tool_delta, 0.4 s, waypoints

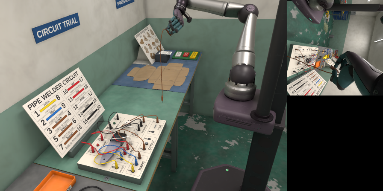R 106 329 1213, -75 58 -32, 39 0 -92, 0, tips 19 35 107, 19 55 108, 6 44 66, -10 42 59, -22 41 53. Base. Camera 1591, -3 50 87, 100 7 0

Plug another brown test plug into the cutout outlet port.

R492540511489500493500t499503499i500497499m500500499r500500500l501500500 B500501500
